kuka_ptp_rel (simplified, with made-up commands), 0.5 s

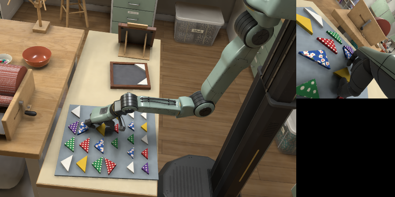R joints -14 10 92 -21 -69 15, 635 74 16, -1 -21 -98, 100 -6 0, 29, tips 22 23 129, 22 89 130, 8 53 89, -13 48 80. Torso joints 671. Base. Camera 514 1056 1169, -6 -73 -68, -99 -4 13

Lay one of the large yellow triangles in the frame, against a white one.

PTP_REL {A1 -0.04, A2 0.02, A3 -0.34, A4 -0.07, A5 0.27, A6 0.16}
GRIP(23.2)
SET_thumb({thumb_x 0.1, thumb_y 4.1, thumb_z 0.0})
SET_index({index_x 1.3, index_y -5.3, index_z 0.0})
